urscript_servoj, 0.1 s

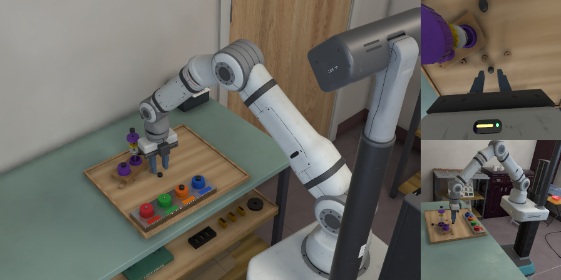R joints -15 47 90 0 42 16, 636 157 47, 1 0 -100, -1 -100 0, 29. Torso joints 500. Base. Camera -476 750 1161, 64 -45 -63, -57 -82 0
servoj([-0.2665, 0.8178, 1.5787, -0.0036, 0.7392, 0.2757])
rq_move(188)
set_torso([0.500])
set_base([0.000, 0.000, 0.0000])

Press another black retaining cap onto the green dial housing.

servoj([-0.2665, 0.8429, 1.5810, -0.0037, 0.7112, 0.2789])
